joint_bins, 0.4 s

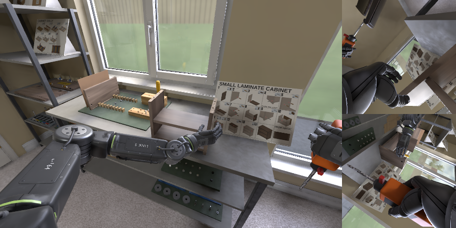R joints 124 71 -111 140 37 -56 -1, 508 -217 1050, 84 -41 -35, 42 91 -5, 28, tips 13 16 106, 22 66 109, 4 48 100, -10 47 98, -28 70 93. L joints 78 44 -98 107 -40 -36 28, 633 70 930, 100 6 6, -6 100 -2, 40, tips 13 -13 104, 18 -65 105, 3 -65 105, -11 -66 102, -24 -68 92. Torso joints 601. Base. Head 23 32. Camera 136 34 1293, 78 33 -53, 38 -92 0

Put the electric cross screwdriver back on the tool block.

128 128 128 128 128 128 128 43 128 128 128 128 128 128 128 128 128 128 128 128 128 128 128 127 130 128 132 129 126 125 127 128 128 128 128 128 128 128 128 128 128 128 128 128 128 128 128 128 128 128 128 128
